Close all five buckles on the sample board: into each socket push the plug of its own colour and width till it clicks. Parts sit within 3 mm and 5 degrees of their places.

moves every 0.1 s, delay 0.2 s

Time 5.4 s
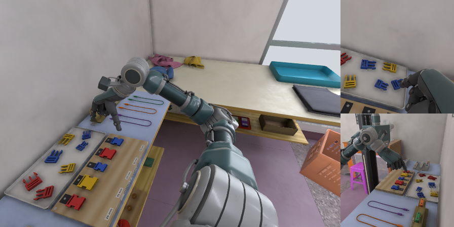C541 R441595344486594469409500541072t515488623i515605624m506544574r490540566l478539560e542592339

R470506486502498499500e479491508
R472506487502498499500e480489508
R474505488503498499500e482487508
R476505490504498499500e483485507
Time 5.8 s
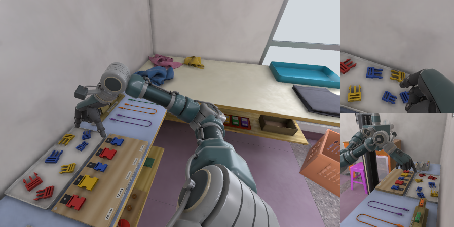C541 R428598339488595470408501538072t515488623i515605624m506544574r490540566l478539560e532589343

R478505492504499499500e485485506
R480505493504499498500e486483506
R483506495505500498500e487482506
R485505496506500498500e488483505
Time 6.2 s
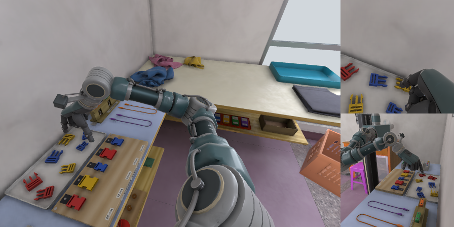C541 R419601335491596475407501536072t515488623i515605624m506544574r490540566l478539560e524584346

R487505498506501499500e490483504
R488503500506501499500e492481504
R490504502505501498500e492483503
R492503504505501498500e494483503
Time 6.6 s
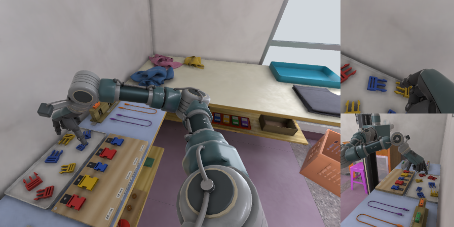C541 R413603335494598482407501536072t515488623i515605624m506544574r490540566l478539560e519577348

R493503504505501499500e494484502
R495502505506501499500e497484502
R496502505506501499500e495486501
R497502506505501499500e498489501
